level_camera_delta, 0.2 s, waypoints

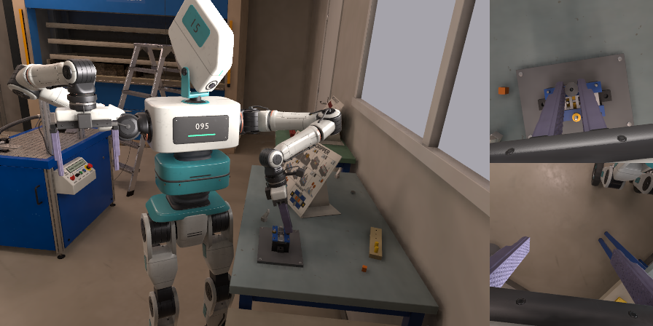R -410 354 887, 0 100 0, 90 0 43, 128. L 184 598 1042, 31 95 -3, -9 0 -100, 20. Base. Camera 678, 2 33 94, 100 -6 0

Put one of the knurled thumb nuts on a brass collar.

R500500500 L500501500500500500515 B500500500
